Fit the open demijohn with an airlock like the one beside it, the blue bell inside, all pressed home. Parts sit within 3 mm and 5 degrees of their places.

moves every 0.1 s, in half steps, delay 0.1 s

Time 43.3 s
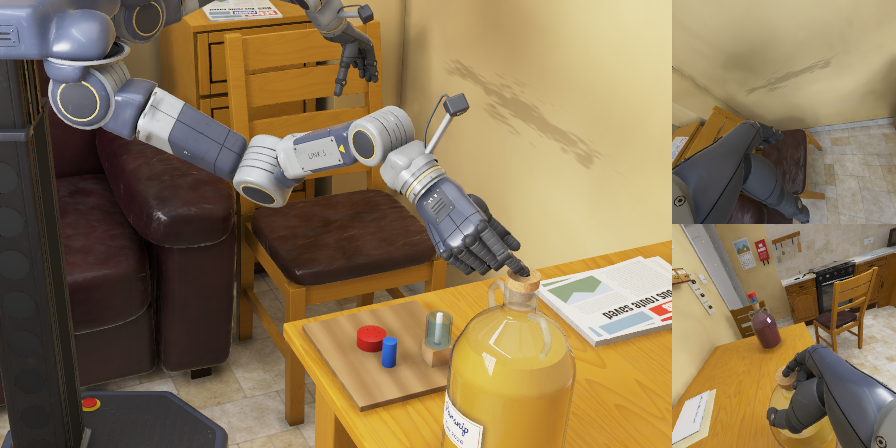C527 R564649527579562501502499400033t515514624i515579625m507543574r490540566l479539559e479657605 L515663727503600495440498420096t515512623i521394624m504394625r487393622l472396602e454619772

R499520502
R500526500503500502500
R500530500i498501500
R501532498
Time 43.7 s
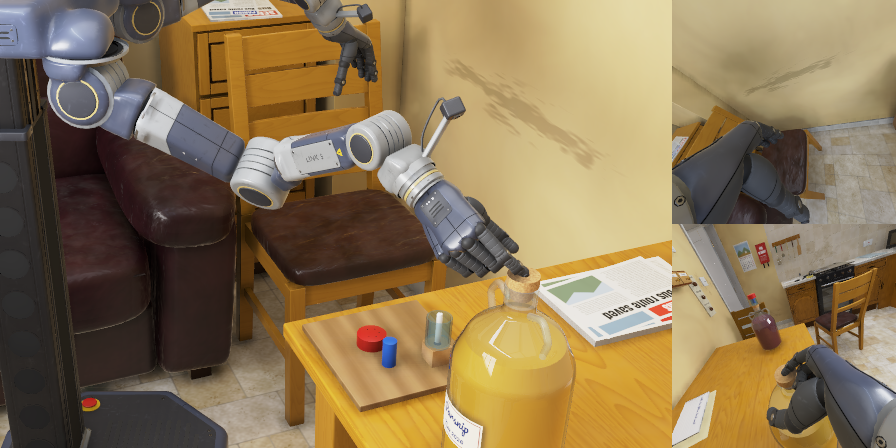C527 R564650528580561500502498400032t515514624i517579625m507543574r490540566l479539559e478659606 L514663727503600495440498420096t515512623i521394624m504394625r487393622l472396602e454619772

R503536499i497501500
hold
R504534498
Ri496501500
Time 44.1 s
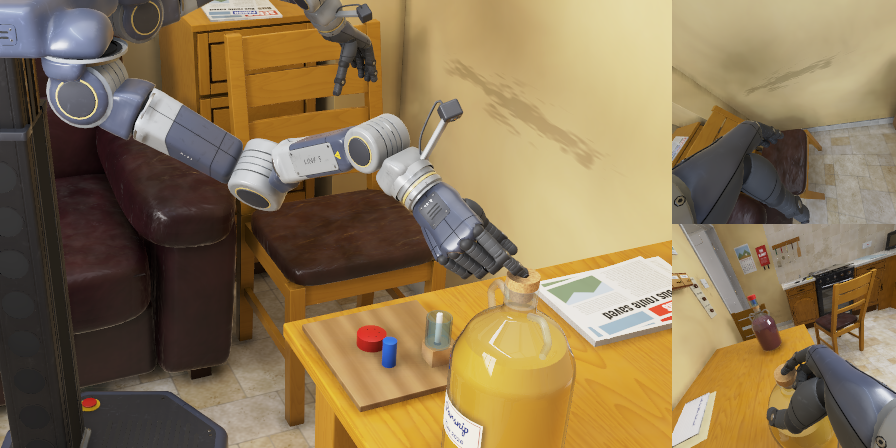C527 R563651528580560499502497400033t515514624i518580626m507543574r490540566l479539559e477660606 L514664727503600495440498420096t515512623i521394624m504394625r487393622l472396602e454619772

Ri495501500
R504530498508498505500t500497500i493505500
R504520498
R505506496i493506499
R503492495i493506499
R499480497
